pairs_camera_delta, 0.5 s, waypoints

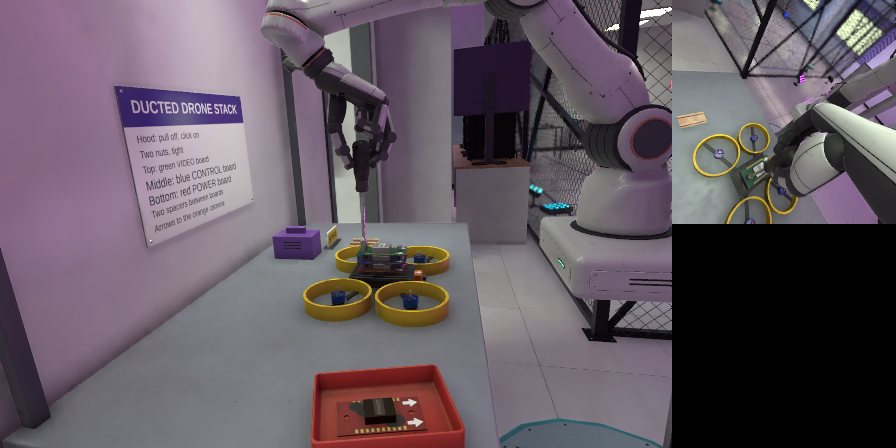R 51 -136 829, 6 97 24, 96 -12 24, 24, tips 21 43 176, 34 84 178, 9 91 177, -14 61 80, -31 59 72. Base. Camera 1215, -8 -97 -25

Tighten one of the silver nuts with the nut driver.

position x=+0 y=+4 z=+0 rotation rx=-1.2 ry=-15.4 rz=-4.4 grip=-15 thumb thumb_x=+5 thumb_y=+29 thumb_z=-10 index index_x=-3 index_y=-15 index_z=-5 middle middle_x=-1 middle_y=-14 middle_z=-5 ring ring_x=+0 ring_y=+0 ring_z=+0 little little_x=+1 little_y=+0 little_z=+1 | base forward=+0 left=+0 turn_left=+0.0
